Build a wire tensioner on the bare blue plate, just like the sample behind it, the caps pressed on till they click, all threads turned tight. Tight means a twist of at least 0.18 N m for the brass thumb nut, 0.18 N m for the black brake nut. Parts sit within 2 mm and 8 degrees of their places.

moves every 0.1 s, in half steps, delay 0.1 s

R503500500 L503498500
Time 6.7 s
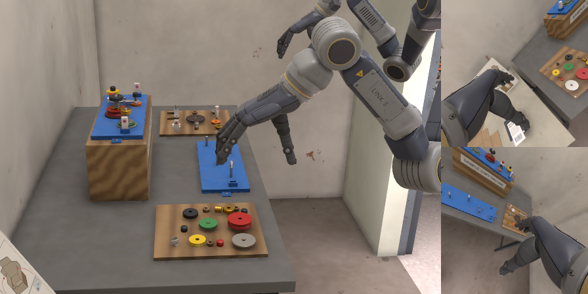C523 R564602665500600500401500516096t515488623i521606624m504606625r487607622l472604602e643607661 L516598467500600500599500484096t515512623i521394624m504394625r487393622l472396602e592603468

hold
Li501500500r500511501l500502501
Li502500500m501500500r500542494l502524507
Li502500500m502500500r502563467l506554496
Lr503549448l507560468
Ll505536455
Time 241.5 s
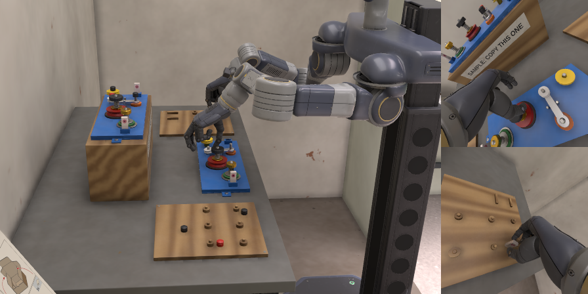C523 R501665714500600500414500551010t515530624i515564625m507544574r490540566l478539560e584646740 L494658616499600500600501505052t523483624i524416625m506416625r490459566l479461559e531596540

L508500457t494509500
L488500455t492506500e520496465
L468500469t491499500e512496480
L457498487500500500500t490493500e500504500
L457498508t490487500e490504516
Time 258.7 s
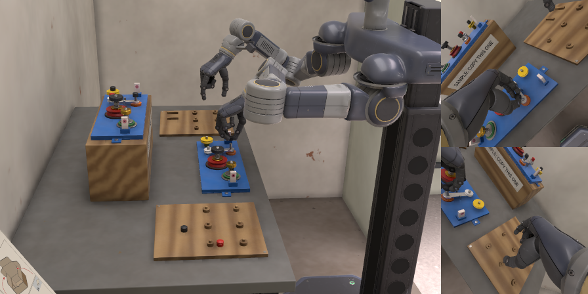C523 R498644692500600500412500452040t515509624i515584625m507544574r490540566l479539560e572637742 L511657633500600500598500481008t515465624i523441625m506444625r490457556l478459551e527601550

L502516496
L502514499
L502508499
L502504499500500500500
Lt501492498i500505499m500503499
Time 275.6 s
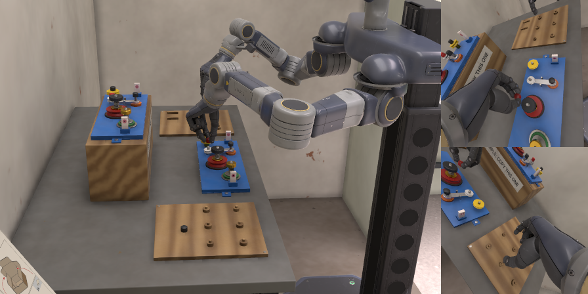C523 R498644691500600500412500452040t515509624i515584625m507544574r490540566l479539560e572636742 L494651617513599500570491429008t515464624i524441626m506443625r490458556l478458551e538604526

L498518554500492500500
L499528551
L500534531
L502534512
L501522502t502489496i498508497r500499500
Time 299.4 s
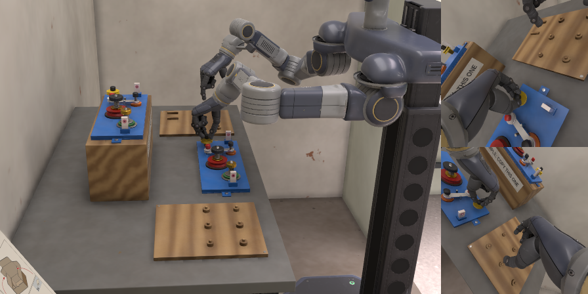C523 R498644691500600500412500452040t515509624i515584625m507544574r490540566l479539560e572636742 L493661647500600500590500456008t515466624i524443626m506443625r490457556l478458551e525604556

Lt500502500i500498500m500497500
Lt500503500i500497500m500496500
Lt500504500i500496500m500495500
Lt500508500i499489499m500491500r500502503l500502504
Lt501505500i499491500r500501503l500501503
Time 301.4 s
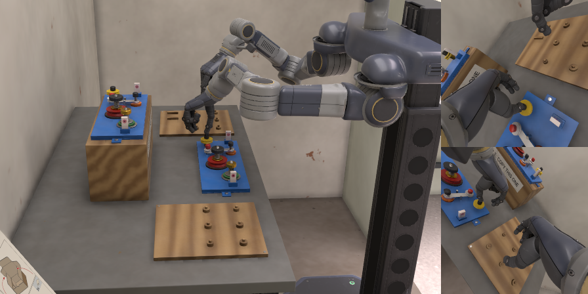C523 R499643691500600500412500452040t515509624i515584625m507544574r490540566l479539560e572636742 L487658649500600500590500455029t515476624i524431626m506431626r490459566l478461559e525603559

L500514497
Lt500498500
hold
L503512497t499497500
L503508497
L502504496t500497500
L503498495t500497500
L509492492
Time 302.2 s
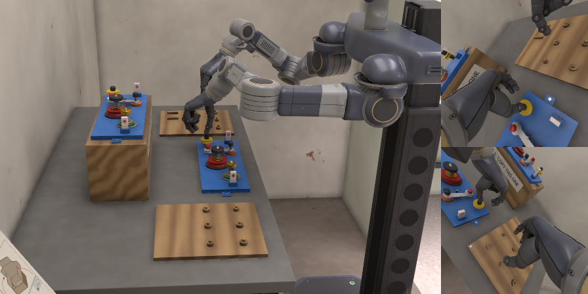C523 R498644691500600500412500452040t515509624i515584625m507544574r490540566l479539560e572636742 L487658650501600500590499455029t515475625i524431626m506431626r490459566l478461559e525603559

L524494488
L535498483t500501500e504488480
L527510485e502496487
L512518492t500502500
L503520497
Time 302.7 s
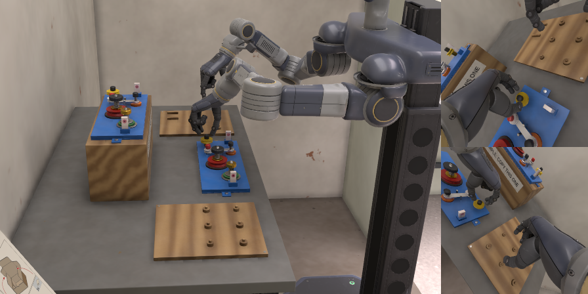C523 R499643691500600500412500452040t515509624i515584625m507544574r490540566l479539560e572636742 L493658647500600500590500456027t515474624i524431626m506431626r490459566l478461559e525601556

L502512499
hold
hold
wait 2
Lt500495500i500505500m500505500
Li500506500m500506500
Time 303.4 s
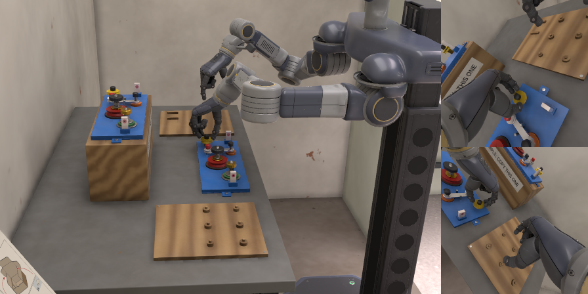C523 R498644691500600500412500452040t515509624i515584625m507544574r490540566l479539560e572636742 L493661647500600500590500456029t515475624i524431626m506431626r490459566l478461559e525603556

Lt500495500i500506500m500506500
Lt500496500i500506500m500506500
Lt500496500i500506500m500506500
L502500499t500496500i500506500m500506500
Lt500495500i500507500m500506500
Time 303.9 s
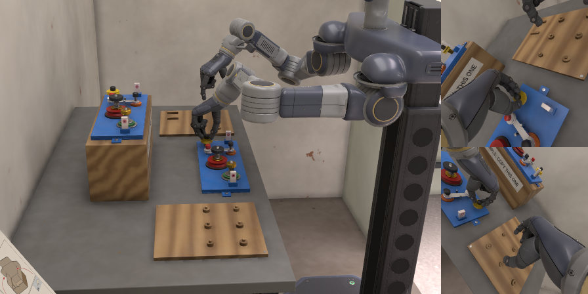C523 R498644691500600500412500452040t515509624i515584625m507544574r490540566l479539560e572636742 L493661647500600500590500456012t515468624i524441626m506441626r490459566l478461559e525603556

Lt500495499i499503499m500503499
Lt501488496i498505497m499505496r500500498l501499498
Lt502481492i498508495m499508494r500500497
Lt502480492i498510496m499509495r500500497l501499497
L502496499i498511496m500509496r500500497
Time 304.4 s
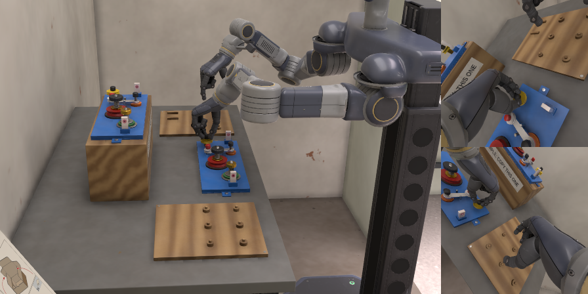C523 R498644691500600500412500452040t515509624i515584625m507544574r490540566l479539560e572636742 L493662647500600500590500456007t515465624i524443625m506443625r490459564l479460558e525603556

L502494499r500500497l500500498
L502492499r500500497l500500498
Ll500500498
L502492499r500499497l500499498
hold
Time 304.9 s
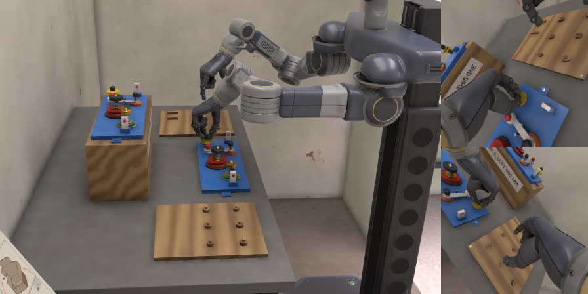C523 R498644691500600500412500452040t515509624i515584625m507544574r490540566l479539560e572636742 L493661647500600500590500456007t515465624i525443625m506443625r490459560l479460554e525603556

Lr500499498l500499498
hold
Lr500499498l500499498
hold
Lt502486495i498508497m500507497
L502490499t501495499i499503499m500502499r500500501l500500501
Lt500501500i500499500m500499500l500501501
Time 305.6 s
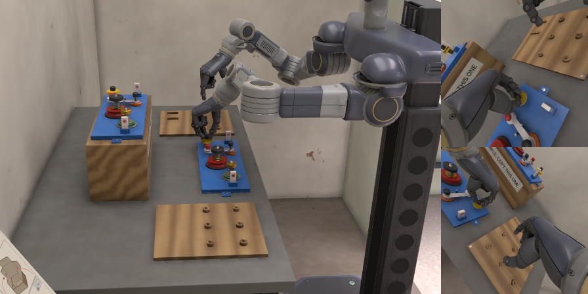C523 R498644691500600500412500452040t515509624i515584625m507544574r490540566l479539560e572636742 L493661647500600500590500456007t515465624i525443625m506443625r490458556l478458551e525603556

Lt500502500i500498500m500498500
L504494499t500502500i500496500m500496500
L503490497t500504500i500495500m500495500
L503480495t500511500i500487500m500487500r500500503l500500502
L505466475t500519500i500481500m500481500r500501504l500500503
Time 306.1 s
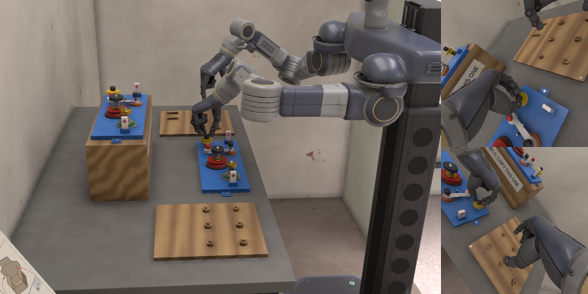C523 R498644691500600500412500452040t515509624i515584625m507544574r490540566l479539560e572636742 L493659647500600500590500455015t515469624i524439625m506439625r490458557l478459552e525602556

L510458453t500519500i499480500m500480500l501501503e514476454
L515464425500498500500r500503504l502503504e524474430
L518472404r500502504l501502503e534484416
L518480395500498500500l501501503e545490404
L517484394500496500500r500500502e553492405
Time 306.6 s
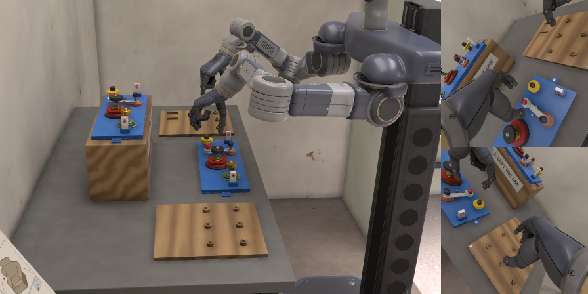C523 R498644691500600500412500452040t515509624i515584625m507544574r490540566l479539560e572636742 L495650631500600500590500456059t515490624i524416625m507416626r490461563l479462557e531597541

L517486396r500499501l500500501
L517484396499498498500r500499501l500499501
L518484395499498498500e575506418
L518486395e583504424
L517486396500498500500e588506433
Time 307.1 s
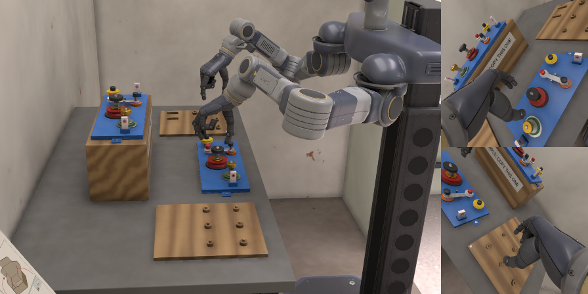C523 R498644691500600500412500452040t515509624i515584625m507544574r490540566l479539560e572636742 L499646602499600500591500459061t515491624i524416625m507416625r490460566l479461559e549597516

L517486396500496500500e591510441
L517484396e592514451
L517484396499498498500e591516459
L517486396499496498500e588522467
L517486396e583526477
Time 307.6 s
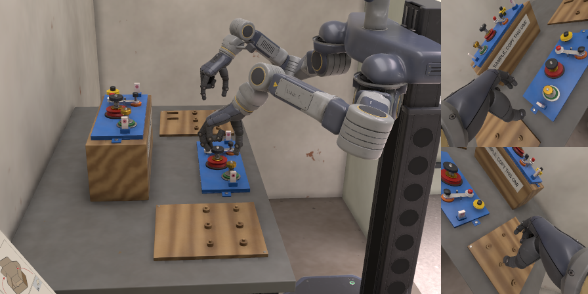C523 R498644691500600500412500452040t515509624i515584625m507544574r490540566l479539560e572636742 L504642573499600500592501461061t515491624i524416625m507416625r490460566l479461559e575600500

L516486402500498500500e578522484
L515488409500496500500e568516490
L514494420e551516496
L511504433e538518499
L508518457
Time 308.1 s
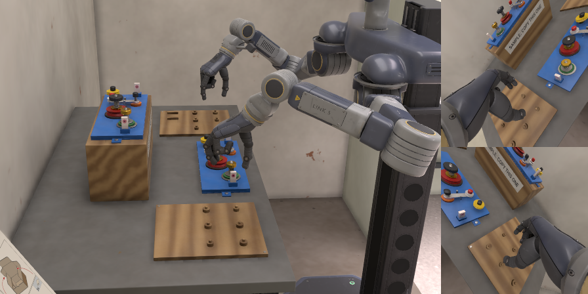C523 R498643691500600500412500452040t515509624i515584625m507544574r490540566l479539560e572636742 L508639547499600500593501464061t515491624i524416625m506416625r490460566l479461559e596606496

L505528478
L504520492
hold
hold
hold
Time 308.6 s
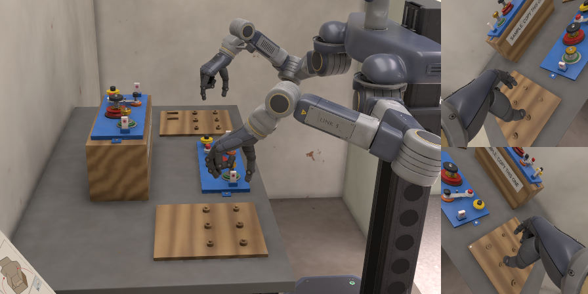C523 R498644691500600500412500452040t515509624i515584625m507544574r490540566l479539560e572636742 L509643541500600500593500464061t515491624i524416625m506416625r490460566l479461559e600610496

hold
hold
L501498502
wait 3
L498502520499502498500t500491500i500508500m500509500
L494502542500504497500t500488500i500512500m500512500
L486504570500508497500t500488500i500512500m500512500e444484503
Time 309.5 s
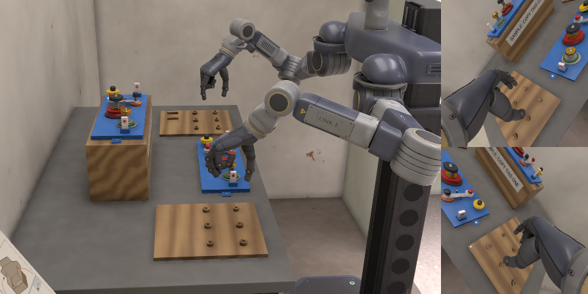C523 R499643691500600500412500452040t515509624i515584625m507544574r490540566l479539560e572636742 L508643543500600500593500463056t515489624i524418625m506418626r490460566l479461559e598610495

L481506592500510497500t500491500i500505500m500506500e424482507
L479506605502510496500t500498500i500505500m500505500e414478513
L477506606502510496500t500497500
L478506608502512496500m500503499
L480506606500512497500t501491498i500504499m500505498r500500498l500500498e403486538
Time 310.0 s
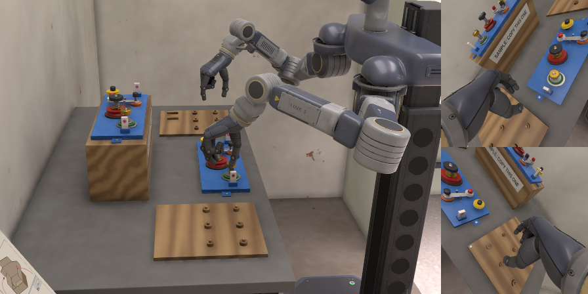C523 R498644691500600500412500452040t515509624i515584625m507544574r490540566l479539560e572637742 L503645567504600500589496455031t515477624i524431625m506431626r490460566l479461559e577605499

L479508605500510497500t500499500i501500500m500499500r500500501l500501500e404486548
L479508605503510497500i500499500m500498501r500500501l500500501e407490558
L478508608503512497500e413494564
L477506606500512497500e416494571
L477506606502510496500e423500576
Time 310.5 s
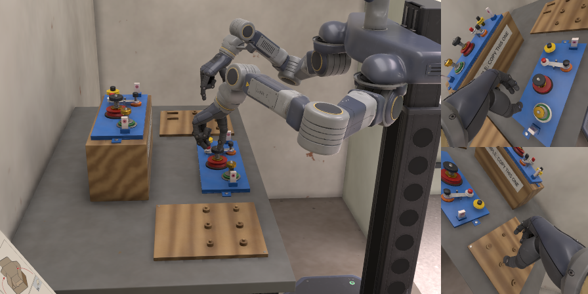C523 R498644691500600500412500452040t515509624i515584625m507544574r490540566l479539560e572636742 L497648597508600500584493446028t515474624i524432625m506432625r490460566l479461560e551601513

L479506605503512497500e433504578
L480506601503514497500e439510583
L483508591502516496500e450512580
L485514578e460512573
L488518566e471510561
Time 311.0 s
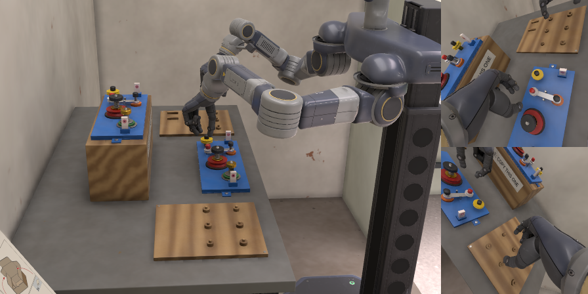C523 R498644691500600500412500452040t515509624i515584625m507544574r490540566l479539560e572636742 L490650626513599500575490435028t515475624i524432625m506432625r490460566l479461560e533602535

L494526542e484510537
L498530520
L500518506
L502506499
hold
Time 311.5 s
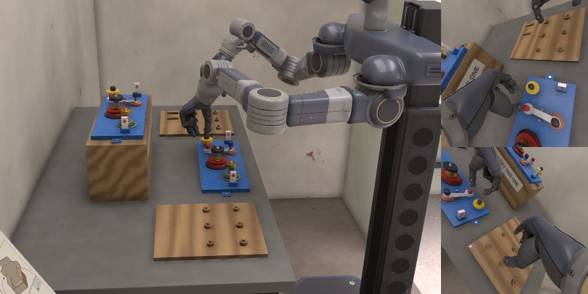C523 R498644691500600500412500452040t515509624i515584625m507544574r490540566l479539560e572636742 L488656637513599500575490434028t515475624i524432625m506432625r490460566l479461560e528605545

hold
hold
hold
L502498496
hold
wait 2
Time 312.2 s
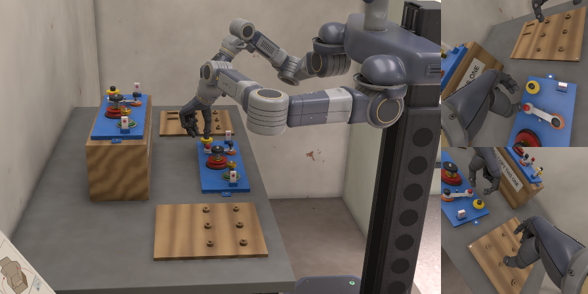C523 R498644691500600500412500452040t515509624i515584625m507544574r490540566l479539560e572636742 L488656636513599500575491435028t515475624i524432625m506432625r490460566l479461560e529605544

L503508497502502499500
L503516497e498506501
L503518497
L504514499500500500500
L504512499
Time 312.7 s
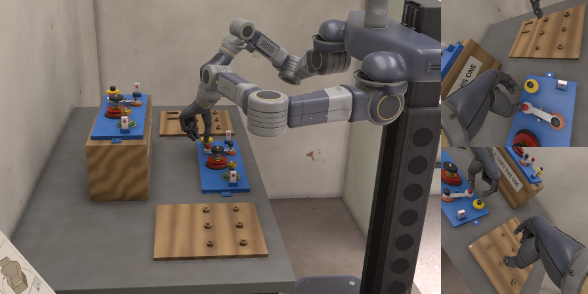C523 R498644691500600500412500452040t515509624i515584625m507544574r490540566l479539560e573636742 L488660636513599501574490434028t515475624i524432625m506432625r490460566l479461560e529606544

L504510499
L504510499
L504514499
L503514497
hold
